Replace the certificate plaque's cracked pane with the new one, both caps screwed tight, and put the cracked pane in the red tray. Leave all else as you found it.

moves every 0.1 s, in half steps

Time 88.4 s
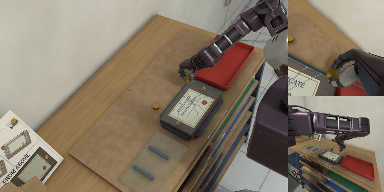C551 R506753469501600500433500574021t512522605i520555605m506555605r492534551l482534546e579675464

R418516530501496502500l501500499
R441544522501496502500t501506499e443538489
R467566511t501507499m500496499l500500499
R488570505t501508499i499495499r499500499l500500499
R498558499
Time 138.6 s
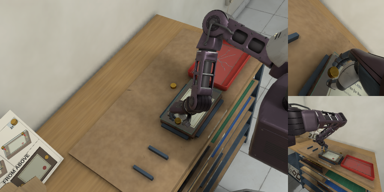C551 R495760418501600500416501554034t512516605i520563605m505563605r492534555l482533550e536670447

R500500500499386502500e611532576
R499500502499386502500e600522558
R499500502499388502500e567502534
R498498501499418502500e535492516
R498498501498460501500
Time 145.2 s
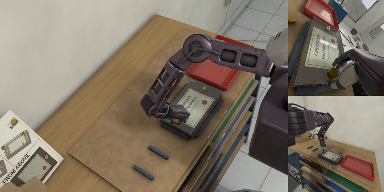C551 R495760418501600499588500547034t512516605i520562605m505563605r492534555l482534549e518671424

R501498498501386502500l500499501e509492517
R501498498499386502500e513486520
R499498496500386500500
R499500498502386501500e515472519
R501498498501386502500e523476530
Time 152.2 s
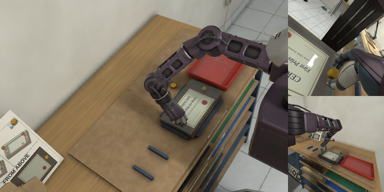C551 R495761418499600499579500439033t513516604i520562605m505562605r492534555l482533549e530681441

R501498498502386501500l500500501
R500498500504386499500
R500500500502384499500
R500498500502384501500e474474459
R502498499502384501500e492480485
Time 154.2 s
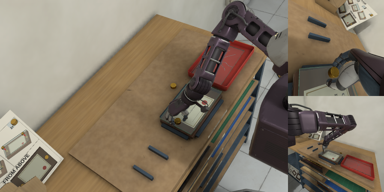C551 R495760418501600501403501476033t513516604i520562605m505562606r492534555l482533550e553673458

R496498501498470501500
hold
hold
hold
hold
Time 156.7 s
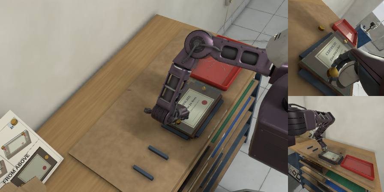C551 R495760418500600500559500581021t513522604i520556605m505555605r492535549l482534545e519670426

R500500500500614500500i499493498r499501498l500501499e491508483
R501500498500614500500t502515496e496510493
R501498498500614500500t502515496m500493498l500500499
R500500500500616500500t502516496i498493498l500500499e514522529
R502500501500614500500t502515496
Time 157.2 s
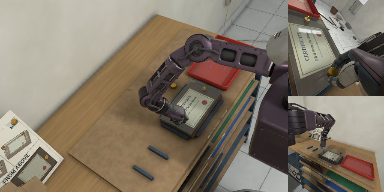C551 R494761418500600500598500482019t512523604i520555605m506555605r491536548l482535543e519674427

R502500499500612500500t502513497m499493498e542524562
R502500499500612500500t503511497i499495499m499494498e564532581
R502500499498614499500t502509498i499496499m499495498e575528585
R502500499499614502500t501507498i500497499m500497499
R502500499499614502500t501506499e581502572
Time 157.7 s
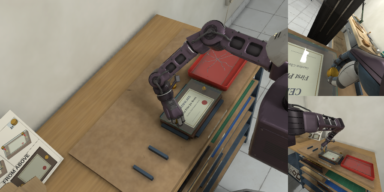C551 R494761418500600500547500412020t513523604i520556605m505554605r491536548l481535543e534679445

R501498498499614502500r500500501l501499501
R501500498499616502500t502510498i499495499m500495498
R501500496500614500500t502512497m500494498r501500500
R501498496499614502500t502511497r500500499l500501499
R501498496499592502500
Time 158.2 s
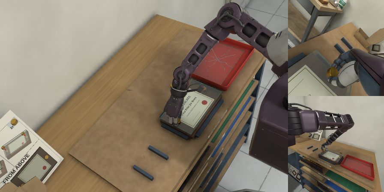C551 R494761418501600500449501414020t513523604i520556605m505555605r492536548l482534544e549672456

R503498497499552502500t502509498m500495499
Rt502508498i499496499m500496499r500501499
Rt502507498
Rt502506499r500500501l500500501
Ri500497499m500497499l500499501
Rm500496498
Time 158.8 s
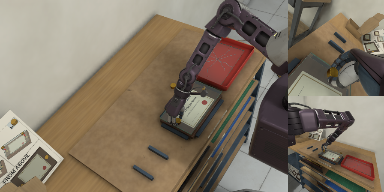C551 R494761418500600500431500428021t513522604i520556605m505555606r492536548l481535543e549667456

R501500496500496500500t501504499i500498499m500498499
R501500496500490500500t500501500i499500500m500499500r500500499l500501499
R501500496500470500500t500498500i500502500m500502500
R501500496502434501500t500496500i500504500m500504500
R501500498502404501500t500494500i500506500m500508500r500500501l500500501
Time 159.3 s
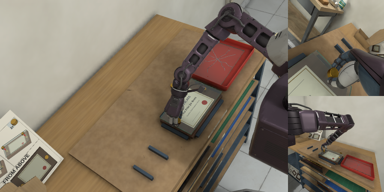C551 R495761418500600500458500409026t513519605i520558605m505558606r492536547l481536543e550672456

R498498499500392500500t500494500m500507500l500499502
R499498498500392500500t500497500m500504500r500499505l501498505
R499498496500390500500r500499503l501499503
R501500496501390498500t500501500l501499504
R501500496502392499500r500500502l501499502
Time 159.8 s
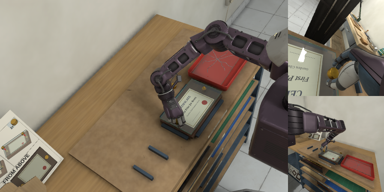C551 R495761418500600499551499414035t513516605i520562605m505563606r492535551l482534548e537682447

R499500496502392501500l500499503e427488430
R499500496502392501500e422458417
R499498498502390499500r500500502e428448410
R501496498504390499500e447456424
R502498499502390499500
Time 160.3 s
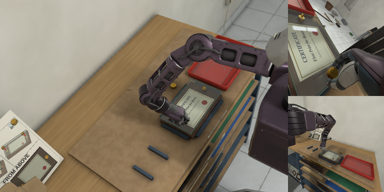C551 R495761418500600499600500493034t513516605i520562605m505563606r492535554l482533550e520675428

R502498501502390501500e482476468
R502498501502390501500r500499501e493484488
R500498500502392501500e503486503
R501498498500392500500e505490510
R501500498500392500500e514492523
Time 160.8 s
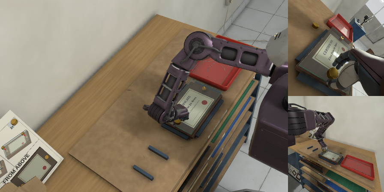C551 R495760418501600499562500579034t513516605i520562605m505563606r492534555l482533550e519671425

R499498498501392502500
R499500498501392502500
R501500496500392500500
R503500497500392500500e524480532
R501498498500392500500e549510569
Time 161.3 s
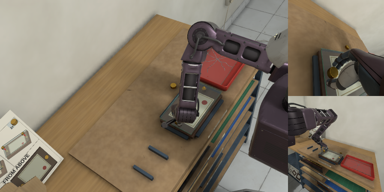C551 R495761418501600500479500598034t513516605i520562605m505563606r492534555l482533550e522665430

R501498498499392502500e571532592
R500498500499412502500e567526578
R500500500499454502500
hold
hold
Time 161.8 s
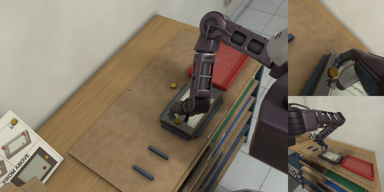C551 R495761418500600500428500569034t513516605i520562605m505563606r492534555l482533550e533669444

hold
R502498501500500500500
hold
Rt500505500i500496500m500494500
R499498498
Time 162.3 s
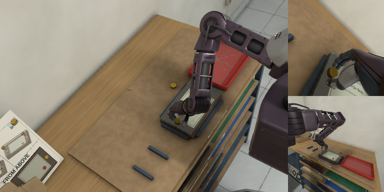C551 R495761418500600500428500569033t513517605i520562605m505562606r492534555l482533550e533669444

R498498499500502500500t500505500i500496500m500494500
R498498499500504500500t500504500i500496501m500496500
R501500498500506500500t500503499i500499500m500498499
R501500496502512501500t501512497i500496499m500495498r500500499l501500499
R499500498502534501500t502521493i499491497m500490496r500500497l501500498
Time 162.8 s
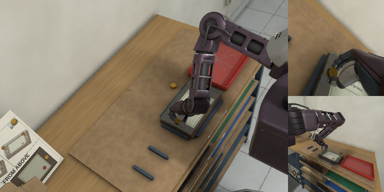C551 R495760418500600500433500574021t513523604i520557605m505555605r492534555l482533550e533669444

R499500498500572500500t503526490i499487496m500487495
R499500498500600500500t503526489m500487494l501500498e459514457
R499500498500614500500m499487495r500500498l501500498e447492439
R499498498502616501500t503523492m499489496r500500498e446484430
R498498499502616499500t504520494i498492498m499491497r500500498l500500498e457490440
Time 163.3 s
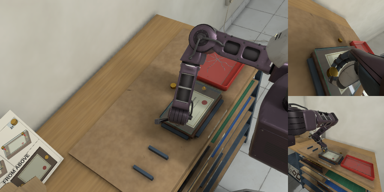C551 R495760418500600500516500599019t511524604i521555605m505554605r492533551l483533547e523671433

R500498500501614498500t504516495i498494498m500492497r500500498l500500498e470498454
R500500500500614500500t504512497i499496499m500494498r500500498e480504467
R500500500500614500500t503509498i499497500m500496499r500500498l500500498e486504475
R500500500500616500500t502507499i500498500m500497499r500501498l500501499e492508485
R500500500500616500500
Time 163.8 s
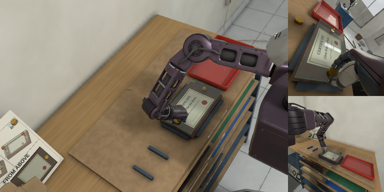C551 R495760418500600500592500539021t513522604i520556605m505555605r492534548l482533544e518671424

R499500502500614500500t502506499i500498499m500498499
R502500501500614500500t502505499i500499499r499501501
R502500501502614501500t502504499l500500501
R502500501500616500500t503506499r500501502l500500502e543526565
R502500501500614500500t503511498i499497500m499495499l500500501e561524576
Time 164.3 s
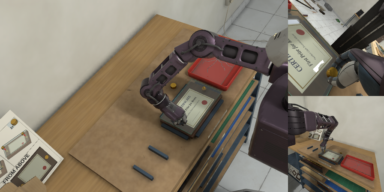C551 R494761418500600500583500444021t512522605i520556605m506555605r492535550l482534545e523676433

R502500501499616502500t504516495i499494499m499493497r500501499
R504500501500616500500t504519494i499493498m499491497l500501498e577510577
R502500501500604500500t504516495i499494498m500493497
R502498499498584499500t504513497i499495499m500494498r500500498
R502498499499558502500t506511497
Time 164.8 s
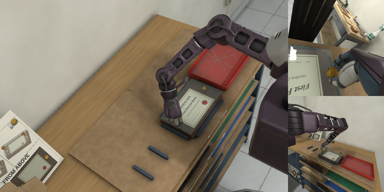C551 R494761418501600500511500401019t510524604i520556605m505554605r492536548l482535544e540678450

R502498499499530502500i499496499m500495498l500500499
Rt508509498i499497499m500496498r500501499
R501500498500502500500t507507499m500496499
Rt506506499i499498500r500500501l501500500
Rt504509498i499496499m500495498l501500501
R501498496500506500500
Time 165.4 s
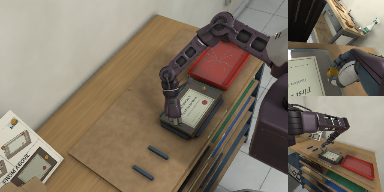C551 R495761418500600500503500400020t514523605i520557605m505555605r492536548l482535543e542677452

R501498496500512500500t503508498r500500499
R501498498500524500500i499497499r500500499
R501498498500532500500
R501498496500524500500t503510497l500500499
Rt504511497i499495499m500494498
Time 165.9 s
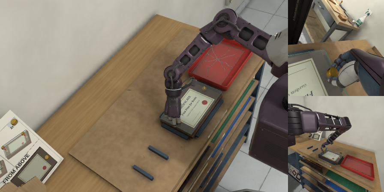C551 R495761418500600500485500401020t512523604i520556605m505555605r492536547l482535543e545676454

Rt505514496m500493498
Rt505516495i499493498m500492497
hold
Rt503509498i500497499m500496498
Rt500501500i500500501m500499500
Rt500498500i500502500m500502500
Rt500496500i500504500m500504500
Rt501493500i500508500m500508500r500500501l500500501
Ri500505500r500500503l500499503
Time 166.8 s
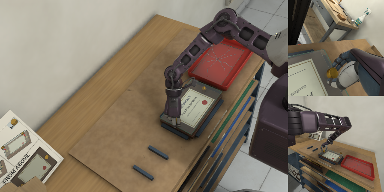C551 R495760418500600500484500401031t512517605i520562605m505560605r492536548l482535543e545676454

Rt501496500r500499503l501498503
Rr500498505l500499504
Rr500500503
Rr500500503l500500503
R501488498i500501500r500500503
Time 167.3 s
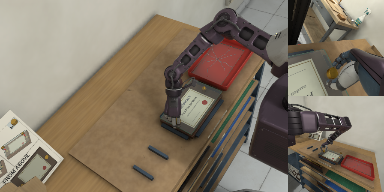C551 R495760418500600500484500401036t513515604i520563605m505563605r492535553l482533548e546676454

R501468498r500500502
R502450499502488501500l500500501
R508444500502462501500r500500501l500500501
R513454504500430500500
R519470508500402500500r500499501
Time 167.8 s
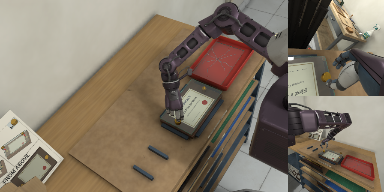C551 R497749419499600500518500402036t513515604i520564605m505563605r492534555l482533550e545670453

R522484511501388498500
R521490513501380498500
R521492513501380498500e437470444
R521494513501378498500e430438425
R520492516502378499500e444434429
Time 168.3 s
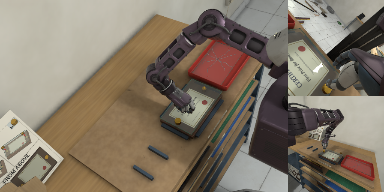C551 R502747423500600499594500466036t513515604i520564605m505563605r492534556l482533550e531665441

R520492516502378499500e465450448
R521494521502378501500e484460468
R517498526500378500500e494460477
R510500536501382498500
R499504552502390499500
